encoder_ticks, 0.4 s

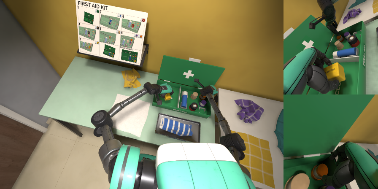R joints 62 24 -52 64 10 -81 74, 682 -267 82, 10 -9 -99, 71 -69 14, 29, tips 14 16 124, 15 77 125, 6 44 74, -10 40 66, -21 39 60. L joints 62 40 -62 94 79 -45 -18, 563 37 135, 15 -22 -96, -50 82 -27, 24, tips 14 -18 124, 15 -70 125, 6 -45 62, -10 -43 56, -22 -42 51. Torso joints 271. Base. Camera 41 174 1019, 48 5 -87, 19 -98 5
2748,2326,1460,2782,2161,1128,2892,29,14,16,124,15,77,125,6,44,74,-10,40,66,-21,39,60,2758,2505,1345,3113,2948,1532,1846,24,14,-18,124,15,-70,125,6,-45,62,-10,-43,56,-22,-42,51,271,0,0,2048

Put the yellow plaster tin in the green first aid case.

2718,2403,1490,2951,2215,1079,2832,53,14,0,124,15,93,126,6,44,73,-10,41,66,-21,39,60,2758,2505,1346,3113,2948,1531,1846,9,16,-34,121,17,-54,121,6,-44,63,-10,-43,56,-22,-42,51,271,0,0,2048
